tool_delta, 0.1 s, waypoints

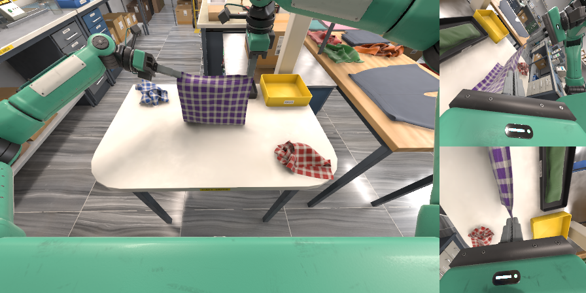R 100 263 511, 0 99 12, 0 -12 99, 2. L -140 276 515, 94 34 2, 23 -60 -77, 2. Base. Head 0 52. Camera 488, 0 79 61, 100 0 0

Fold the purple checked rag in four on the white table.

R501505496498500500498 L509499495498501511499 B500500500 E496499
